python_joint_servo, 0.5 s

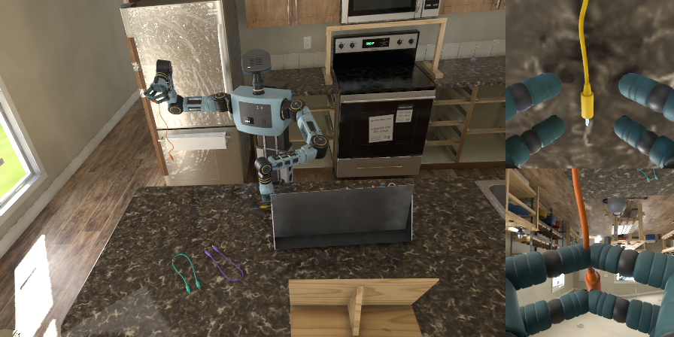R joints 79 68 -17 104 -95 99 103, 479 -365 485, 79 22 -58, -26 96 0, 0, tips 19 -4 108, 19 5 108, -19 4 105, -19 -6 105. L joints 63 45 -69 91 71 -94 -105, 503 229 29, -3 3 -100, 85 53 -1, 36, tips 19 26 110, 19 -26 110, -19 -26 111, -19 26 111. Torso joints 763. Base. Camera 1768 863 1146, -74 -41 -54, -43 90 -8
right.servo_j([1.380, 1.189, -0.299, 1.814, -1.666, 1.731, 1.801])
right.gripper.move(0.000)
right.move_thumb(0.019, -0.004, 0.108)
right.move_index(0.019, 0.005, 0.108)
right.move_middle(-0.019, 0.004, 0.105)
right.move_ring(-0.019, -0.006, 0.105)
left.servo_j([1.108, 0.783, -1.208, 1.594, 1.247, -1.640, -1.836])
left.gripper.move(0.036)
left.move_thumb(0.019, 0.026, 0.110)
left.move_index(0.019, -0.026, 0.110)
left.move_middle(-0.019, -0.026, 0.111)
left.move_ring(-0.019, 0.026, 0.111)
torso.move(0.763)
base.move(0.000, 0.000, 0.000)

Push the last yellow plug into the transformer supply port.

right.gripper.move(0.001)
right.move_thumb(0.019, 0.008, 0.097)
right.move_index(0.019, -0.013, 0.090)
right.move_middle(-0.019, -0.009, 0.093)
right.move_ring(-0.019, 0.008, 0.093)
left.servo_j([1.074, 0.767, -1.228, 1.572, 1.210, -1.592, -1.836])
left.gripper.move(0.026)
left.move_thumb(0.019, 0.021, 0.109)
left.move_index(0.019, -0.020, 0.108)
left.move_middle(-0.019, -0.022, 0.109)
left.move_ring(-0.019, 0.022, 0.109)
